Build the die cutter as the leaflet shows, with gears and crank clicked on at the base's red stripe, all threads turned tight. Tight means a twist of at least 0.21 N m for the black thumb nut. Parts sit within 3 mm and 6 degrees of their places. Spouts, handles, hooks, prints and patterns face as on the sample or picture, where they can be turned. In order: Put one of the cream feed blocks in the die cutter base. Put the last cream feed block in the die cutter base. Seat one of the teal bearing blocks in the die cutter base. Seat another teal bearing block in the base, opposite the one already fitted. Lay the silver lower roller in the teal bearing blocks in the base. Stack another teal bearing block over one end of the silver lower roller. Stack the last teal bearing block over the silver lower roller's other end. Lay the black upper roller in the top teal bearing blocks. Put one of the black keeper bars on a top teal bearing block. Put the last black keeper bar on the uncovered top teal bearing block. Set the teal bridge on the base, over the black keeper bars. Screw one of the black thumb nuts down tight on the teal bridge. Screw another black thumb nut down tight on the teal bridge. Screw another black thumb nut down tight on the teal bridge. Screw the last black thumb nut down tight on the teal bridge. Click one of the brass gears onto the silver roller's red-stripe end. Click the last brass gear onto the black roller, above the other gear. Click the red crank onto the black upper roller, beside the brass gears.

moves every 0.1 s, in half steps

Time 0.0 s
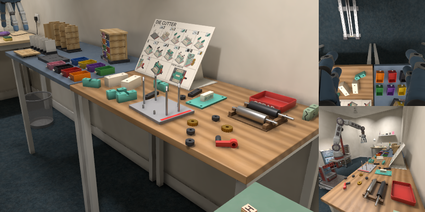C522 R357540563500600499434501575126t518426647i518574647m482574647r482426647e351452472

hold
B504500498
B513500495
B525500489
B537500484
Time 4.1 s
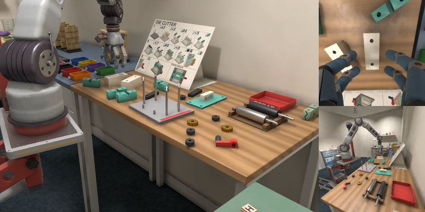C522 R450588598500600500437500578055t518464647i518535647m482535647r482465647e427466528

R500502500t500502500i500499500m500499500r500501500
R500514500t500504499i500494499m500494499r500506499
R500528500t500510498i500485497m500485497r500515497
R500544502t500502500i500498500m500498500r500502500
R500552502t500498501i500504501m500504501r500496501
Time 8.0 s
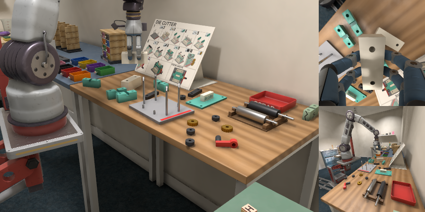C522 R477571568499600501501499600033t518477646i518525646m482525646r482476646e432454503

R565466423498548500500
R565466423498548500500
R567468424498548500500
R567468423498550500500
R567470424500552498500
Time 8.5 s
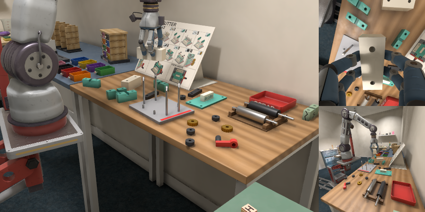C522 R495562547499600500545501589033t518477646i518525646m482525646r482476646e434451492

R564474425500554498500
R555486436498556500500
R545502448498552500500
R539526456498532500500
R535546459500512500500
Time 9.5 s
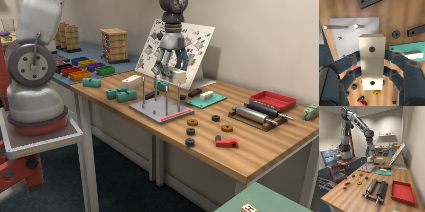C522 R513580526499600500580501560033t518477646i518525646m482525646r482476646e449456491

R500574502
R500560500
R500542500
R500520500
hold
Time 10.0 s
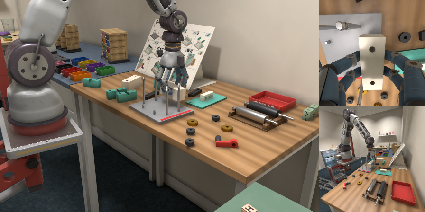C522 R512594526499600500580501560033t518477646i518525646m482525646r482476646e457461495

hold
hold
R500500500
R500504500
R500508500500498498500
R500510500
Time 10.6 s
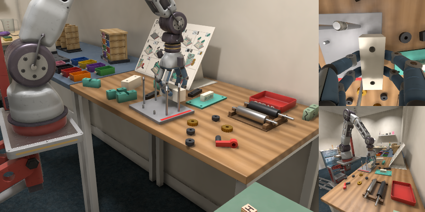C522 R513595526500600500580500561033t518477646i518525646m482525646r482476646e457461495

R500510500500498498500
R500512500
R500510500
R500510500
R500510500
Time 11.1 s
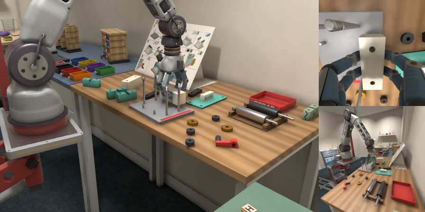C522 R513598526501600500579499561033t518477646i518525646m482525646r482476646e458462496

R500512500
R500512500
R500510500
R500510500
R500510500
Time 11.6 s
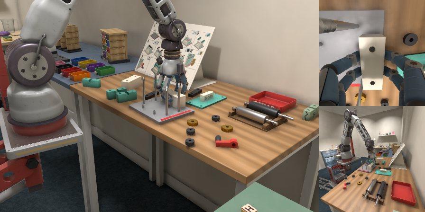C522 R512602526501600500579499561033t518477646i518525646m482525646r482476646e460464497

R500510500
hold
R500500500
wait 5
R500500498t500530486i500455475m500456475r500542478
R500498498t500514495i500477492m500477492r500521493
Rt500499500i500499500m500500501r500501500
Ri500501500r500499500
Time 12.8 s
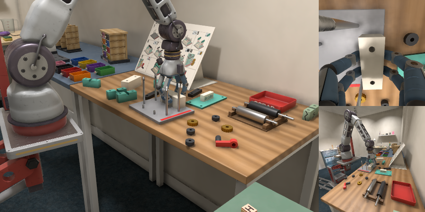C522 R513602526501600500579499561036t518474646i518527647m482526647r482474646e461464497

Rm500501500
Rt500501500i500500499
Rt500499500i500501500m500501499r500500499
R500496500t500495500i500505500m500505499r500495500
R500482500t500489500i500509500m500510499r500489500
R498466500t500491500m500509500
R498444502i500505500m500505500r500494500
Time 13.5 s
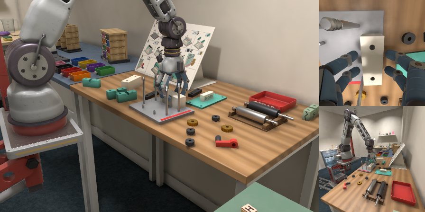C522 R512598526501600500579499561054t518465646i518535647m482535646r482465646e458462496

R495426507
R490418513
R484422522
R474432534
R467444545500502500500
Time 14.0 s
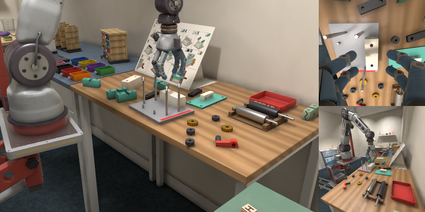C522 R509578530501600500579499561057t518464646i518537647m482537646r482464646e446455491

R461462553500524500500
R459480556500546502500
R453498565502556502500
R446512574502558502500
R441524580502554502500
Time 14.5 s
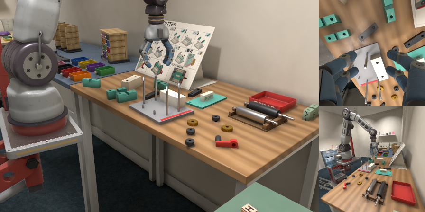C522 R497574547500600500596500526057t518464646i518537647m482537646r482464646e439454496

R443530580502550500500
R443534580500546500500
R441532580502546502500
R441534580502546502500
R441532578502544502500
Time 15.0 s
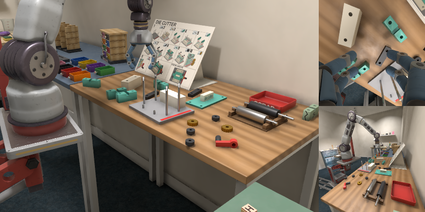C522 R481582569500600499598500482057t518464646i518537647m482537646r482464646e438459510

R443532578500542502500
R448528571502540500500
R461524555502530500500
R474514534502520500500
R487506516500510500500
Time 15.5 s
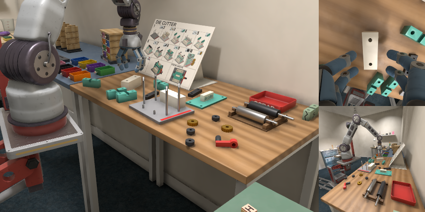C522 R469589585500600499588500453057t518464646i518537647m482537646r482464646e436464521

hold
hold
hold
R502514498t500503500i500497500m500497500r500503500
R502528498t500506500i500490499m500490499r500509499
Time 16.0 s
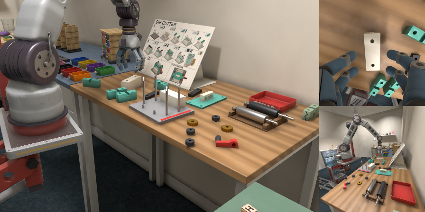C522 R468590585500600500588500452056t518464646i518536647m482536646r482464646e436464522

R502544498t500501500i500499500m500499500r500501500
R502550498t500503500i500496500m500496500r500504500
R502552498t500499501i500502501m500502501r500498501
R500544498i500501500
R500532500t500499500
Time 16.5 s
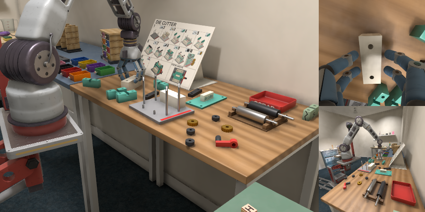C522 R469603585500600499588500452050t518467647i518532647m482532647r482467646e439470528

R500520500m500501500
R500510500
hold
R500500500
hold
Rt500502500i500498500m500498500r500502500
Rt500505500i500495500m500495500r500505500
Rm500495500
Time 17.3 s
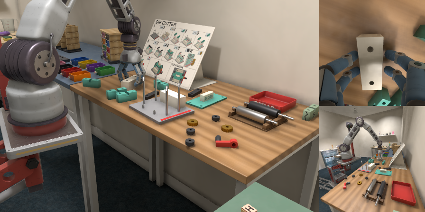C522 R469605585500600499588500452047t518469647i518532646m482532647r482469647e440471530

Rt500505500i500495500m500495500r500505500
Rt500505500i500495500m500495500r500505500
Rt500505500i500495500m500495500r500505500
Rt499500500i500499500m500494500r500502500
Rt500513496i500481494m500481494r500519494
Rt500526489i500463483m500463483r500537483
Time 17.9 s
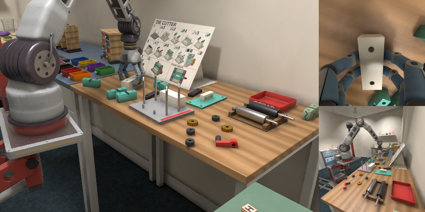C522 R469605585500600499588500452035t518474646i518525646m482525647r482474647e440471530

Rt500536482i500452472m500452471r500549471
R500496500
R500484500r500547472
R500468500
R500450500
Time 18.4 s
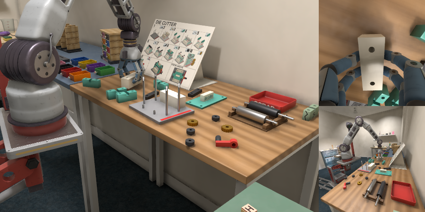C522 R469601585500600499588500452033t518476646i518525646m482525646r482476646e439469528

R500438498
R501434492
R505438483500498500500
R509444471500492500500
R511452459500482502500
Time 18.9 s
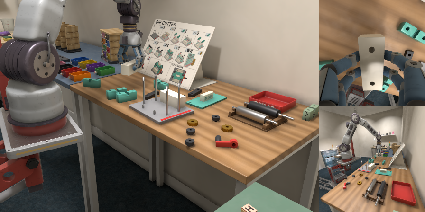C522 R470584580500600500590500456033t518476646i518525646m482525646r482476646e435462518

R518456438500470500500
R525458417500458500500
R527458405500456500500
R527462403498458500500
R527460403498458498500
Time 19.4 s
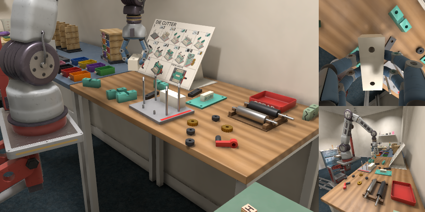C522 R477573557499600500600501492033t518476646i518525646m482525646r482476646e431453500

R527462403498458500500
R527460403498458500500
R529462403498458500500
R527460403498458500500
R527464403498456500500
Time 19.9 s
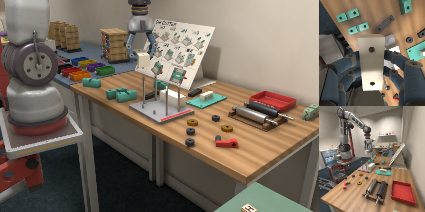C522 R484563531499600500595500531033t518476646i518525646m482525646r482476646e424447482

R527476407498448498500
R526492413498446500500
R521516428498462500500
R517538444500482500500
R512560461
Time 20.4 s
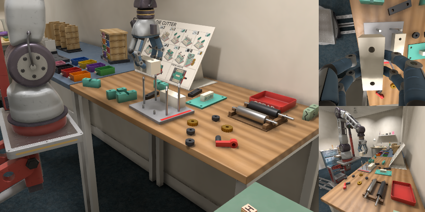C522 R490566511499600501580500560033t518476646i518525646m482525646r482476646e422446475

R508572477
R504578490
R501578496
R500578500
R500574500
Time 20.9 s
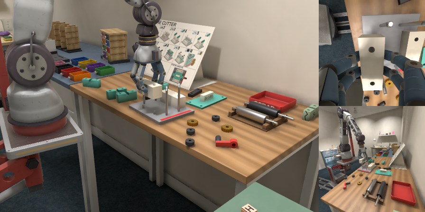C522 R491587509499600500580500560033t518476646i518525646m482525646r482476646e436450482

R500560500
R500542500
R500522500
hold
hold
hold
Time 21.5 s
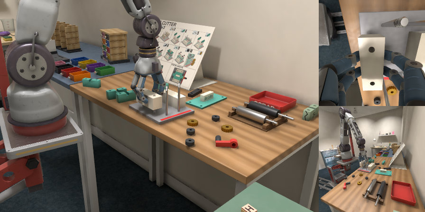C522 R491595509500600500580500560033t518476646i518525646m482525646r482476646e444453486

R498504502500498500500
R498508502
R498510500
R500510498
R500512500500500498500
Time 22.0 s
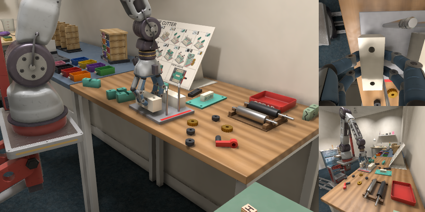C522 R490598509500600500580500560033t518476646i518525646m482525646r482476646e445454486

R500512500
R500510500
R500510500
R500510500
R500512500t501533484i499453473m499453471r499546473
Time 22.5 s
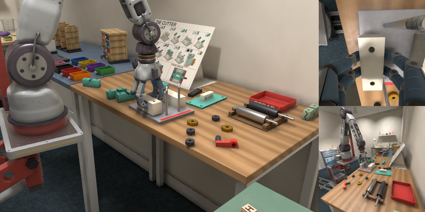C522 R490601509500600500580500561033t518476646i518525646m482525646r482476646e448455488

R500510500
R500508500
R500506500
hold
R500500500
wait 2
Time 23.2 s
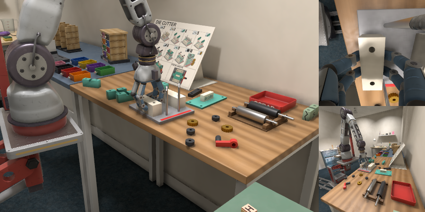C522 R490602509500600500580500561033t519476646i518525646m482525646r482475646e449456488

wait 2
R500500500
Rt500518494i499473490m499473489r499526490
Rt500501500i500499500m500499500r500501500
R500498500t500499500i500500501m500501500r500500501
Ri500500499r500499500
Rt500500499i500500499
Rt500500499m500500499r500500499
Rt500496500i500504500m500504500r500496500
R500498500t500493501i500506501m500507500r500493500
